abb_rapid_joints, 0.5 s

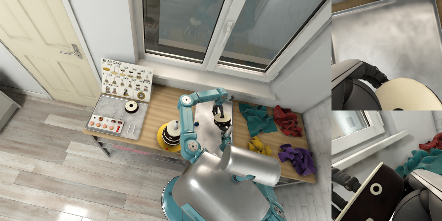R joints 58 -3 -85 89 -19 -67 150, 510 200 95, 40 82 -42, 90 -44 1, 25, tips 14 19 123, 16 74 125, 7 44 71. L joints 96 49 -90 82 101 -85 96, 528 240 119, -33 -69 -64, -28 -58 77, 60, tips 15 -11 124, 24 -87 125, 6 -86 125. Torso joints 259. Base. Camera -255 211 1263, 41 28 -87, 66 -75 7
T_ROB_R: MoveAbsJ [57.8,-2.9,-85.2,88.8,-18.8,-67.2,150.2], vmax, fine, tool0;
T_ROB_R: g_MoveTo 24.6;
T_ROB_R: Set_thumb [14.4,19.3,123.5];
T_ROB_R: Set_index [15.6,74.3,125.0];
T_ROB_R: Set_middle [6.5,43.6,71.2];
T_ROB_L: MoveAbsJ [95.5,48.8,-89.8,81.6,100.7,-84.7,96.2], vmax, fine, tool0;
T_ROB_L: g_MoveTo 60.2;
T_ROB_L: Set_thumb [15.2,-11.3,124.2];
T_ROB_L: Set_index [23.7,-87.0,125.2];
T_ROB_L: Set_middle [6.2,-86.0,124.8];
Set_torso [258.8];
Set_base [0.0,0.0,0.0];

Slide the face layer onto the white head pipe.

T_ROB_R: MoveAbsJ [52.8,-1.8,-83.3,87.7,-36.9,-59.3,166.2], vmax, fine, tool0;
T_ROB_R: g_MoveTo 34.5;
T_ROB_R: Set_thumb [15.3,13.0,124.7];
T_ROB_R: Set_index [15.4,79.6,125.9];
T_ROB_R: Set_middle [6.6,43.7,67.2];
T_ROB_L: MoveAbsJ [104.2,46.8,-92.1,92.1,90.6,-91.8,109.3], vmax, fine, tool0;
T_ROB_L: g_MoveTo 56.0;
T_ROB_L: Set_thumb [15.3,-11.3,124.2];
T_ROB_L: Set_index [23.7,-83.0,125.1];
T_ROB_L: Set_middle [6.2,-80.8,124.9];
Set_base [-0.1,-0.1,0.0];
